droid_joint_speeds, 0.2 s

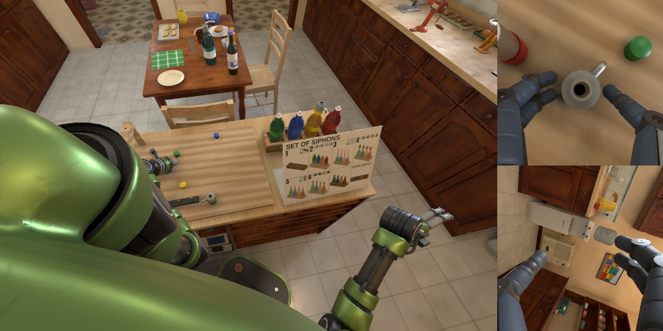R joints 9 -6 121 -34 -92 20, 514 -436 200, 64 -73 -24, 42 7 90, 80, tips 0 -49 146, 12 48 147, -12 48 147. L joints 65 -4 104 44 -77 72, 349 608 37, 25 45 -86, 87 -50 0, 54, tips 0 36 146, 12 -35 147, -12 -35 146. Torso joints 693. Base. Camera 94 31 835, 47 24 -85, 45 -89 0

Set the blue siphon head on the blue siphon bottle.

[0.00, 0.00, 0.00, 0.00, 0.00, 0.00, 0.37, 0.000, 0.000, 0.000, 0.000, 0.000, 0.000, 0.000, 0.000, 0.000, -0.10, 0.18, -0.07, -0.25, -0.18, 0.60, 0.57, 0.000, 0.000, 0.000, 0.000, 0.000, 0.000, 0.000, 0.000, 0.000, 0.000, 0.000, 0.000, 0.00]
